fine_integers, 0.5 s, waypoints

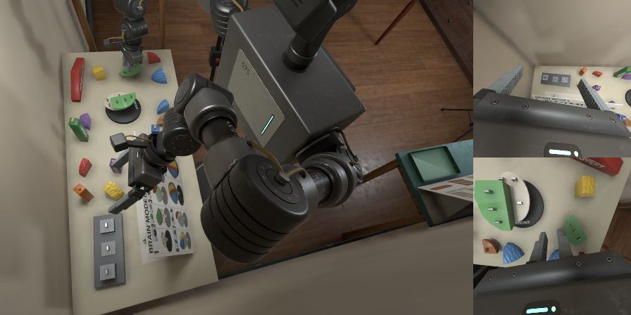R 315 -541 961, 23 -7 -97, 14 -99 10, 20. L 512 60 1331, 71 -1 -71, -32 -89 -31, 110. Base. Camera 484 281 1955, -36 -24 -90, -85 48 21
31455,-54114,96051,30253,2243,3439,2019,51240,5953,133100,-26778,6377,-11149,11000,0,0,0

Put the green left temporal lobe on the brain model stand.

29372,-58142,93329,27685,-6081,5235,2019,51224,5940,133107,-26776,6376,-11151,11000,16,0,6
